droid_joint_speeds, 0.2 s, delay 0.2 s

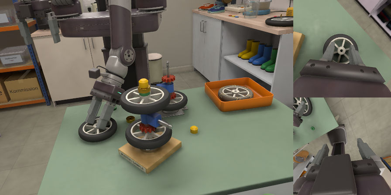R joints -7 5 20 122 0 33 7, 349 -156 261, 0 0 -100, 0 -100 0, 94. L joints -11 38 63 66 150 29 9, 516 48 37, 55 -35 -76, -54 -84 0, 46. Torso joints 781. Camera 1057 308 394, -88 -16 -45, -13 99 -9

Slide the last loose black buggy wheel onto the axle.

[0.00, 0.00, 0.00, 0.00, 0.00, 0.00, 0.00, 0.00, -0.01, 0.00, 0.00, 0.00, 0.00, -0.01, 0.01, 0.90, 0.000]
